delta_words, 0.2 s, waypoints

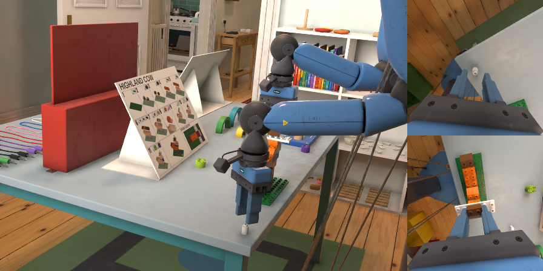R 226 348 1290, 0 100 0, -91 0 41, 31. L 132 471 983, 0 100 0, -43 0 90, 36. Base. Camera 520, 2 29 96, 100 -7 0

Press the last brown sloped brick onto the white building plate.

R right 1 down 3 away 1 close 30 L right 0
